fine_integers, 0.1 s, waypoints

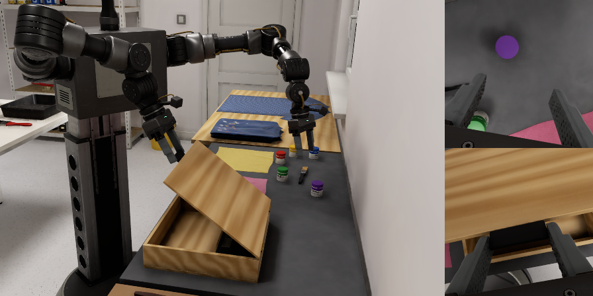R 510 -75 268, 37 28 -89, 58 -81 -1, 60. L 567 460 171, 26 3 -97, 12 -99 0, 70. Base. Camera 1412 -755 693, -68 65 -34, 68 73 2
50982,-7524,26804,-27726,-8851,-6786,5986,56663,45988,17147,-30951,-1835,-4054,7000,0,0,0

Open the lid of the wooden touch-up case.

52757,-6741,29048,-27773,-8927,-6668,5600,56620,45988,17173,-30950,-1834,-4039,7000,4,0,-4
